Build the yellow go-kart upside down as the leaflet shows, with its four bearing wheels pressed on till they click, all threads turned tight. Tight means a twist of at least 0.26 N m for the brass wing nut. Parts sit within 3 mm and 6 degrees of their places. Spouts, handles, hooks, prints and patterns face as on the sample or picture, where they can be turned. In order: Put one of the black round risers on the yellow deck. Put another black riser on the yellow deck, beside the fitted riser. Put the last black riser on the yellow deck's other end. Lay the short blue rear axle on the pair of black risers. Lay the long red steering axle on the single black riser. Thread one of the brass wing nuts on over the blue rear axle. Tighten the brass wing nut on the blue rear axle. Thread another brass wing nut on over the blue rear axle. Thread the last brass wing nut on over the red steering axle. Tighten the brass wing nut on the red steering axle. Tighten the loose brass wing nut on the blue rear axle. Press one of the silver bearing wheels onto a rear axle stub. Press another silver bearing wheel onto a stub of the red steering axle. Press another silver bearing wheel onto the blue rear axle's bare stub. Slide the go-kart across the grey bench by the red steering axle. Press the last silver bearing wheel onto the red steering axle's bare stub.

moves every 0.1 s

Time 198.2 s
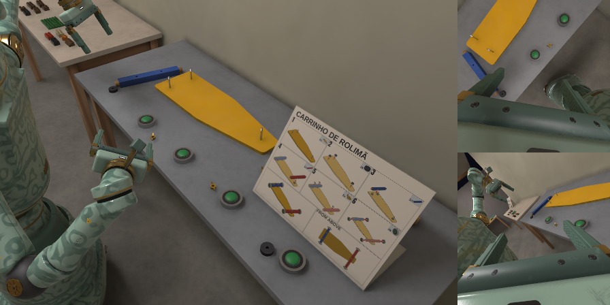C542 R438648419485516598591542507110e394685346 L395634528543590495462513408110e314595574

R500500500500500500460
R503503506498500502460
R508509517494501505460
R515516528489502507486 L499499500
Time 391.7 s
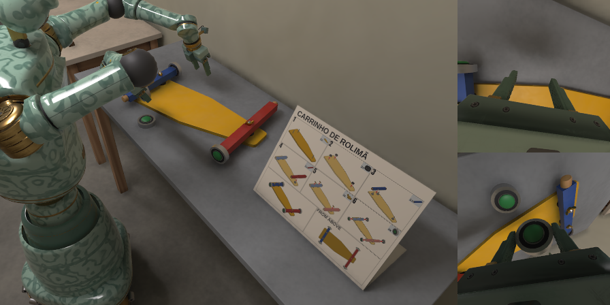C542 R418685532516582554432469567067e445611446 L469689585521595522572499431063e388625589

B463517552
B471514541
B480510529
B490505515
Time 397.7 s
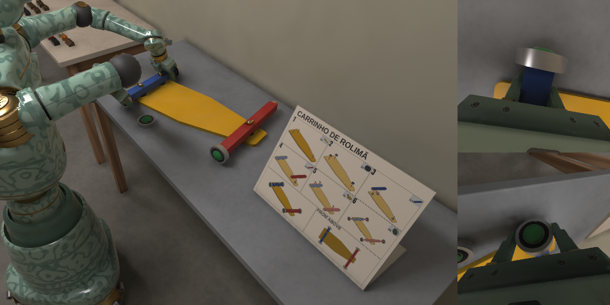C542 R397706549507583555423469556067e430626467 L436712602518595525581500442038e357637595

L500499498500500500500
hold
hold
R502499500501500499515 L500499498
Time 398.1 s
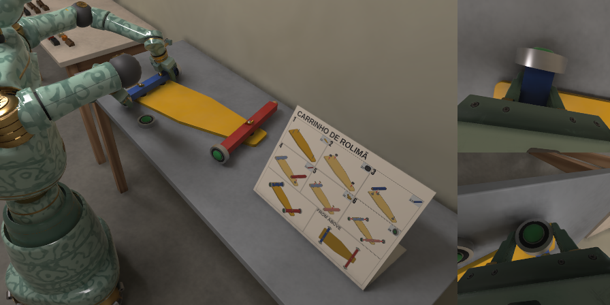C542 R397706549508583556423469556070e430626467 L436712602518595525581500442038e357637595

R501499499
R496499494500500500500
R492498489
R492497488
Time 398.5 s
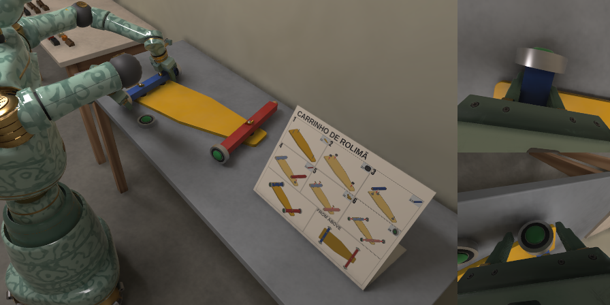C542 R396705546508582556423469556082e431625466 L436712602518595525581500442038e357637595

R494497490
R496498494
hold
hold
hold
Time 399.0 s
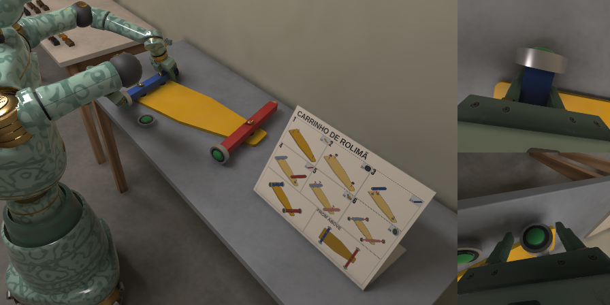C542 R394705544508582556423469556082e431624466 L436712602518595525581500442038e357637595

R500499499500500500465
hold
hold
hold
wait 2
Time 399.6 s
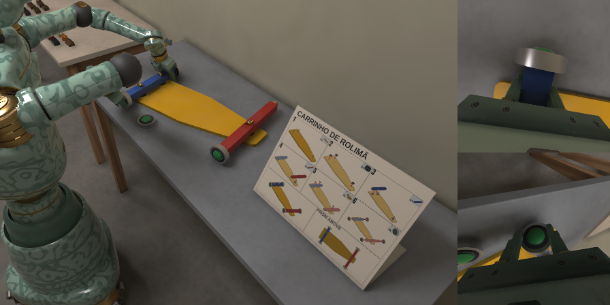C542 R395705544508582556423469556047e431624465 L436712602518595525581500442038e357637595

R502500503
R504500506
R504500506501500500500 L499498496
R504500505501501499500 L497498494
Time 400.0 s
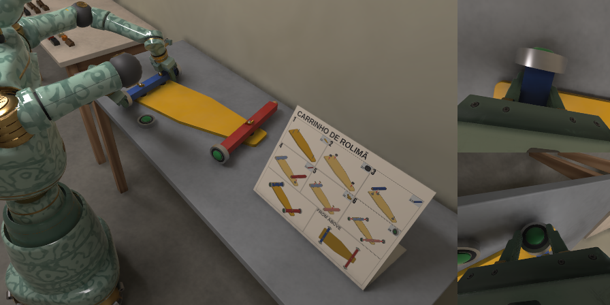C542 R395705546507583556423469556047e431625466 L436712602518595525581500441038e357637595

R506500506502501498500 L496498493
R507500508 L495498491
R508501509502501498500 L495498490
R509501510 L494498489500500500500
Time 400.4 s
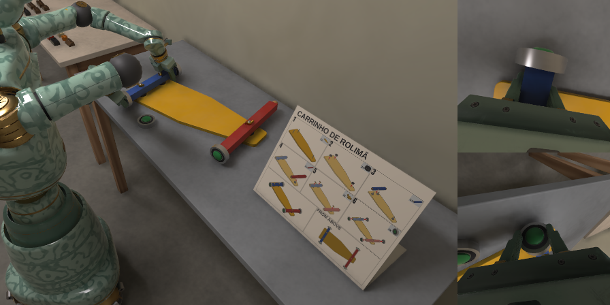C542 R395705546507582556423469556047e431625466 L436711602518595525581500442038e357637595

R510501511
hold
hold
R511501512503502497500 L493500487
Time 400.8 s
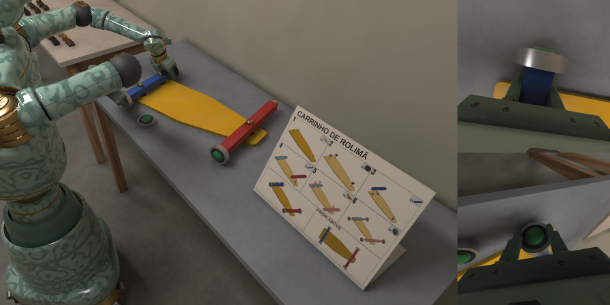C542 R395705546507583556423469556047e431625466 L436711602519595526581500442038e357636595

R512501513504502497500 L492499486
hold
R512501513
hold
hold
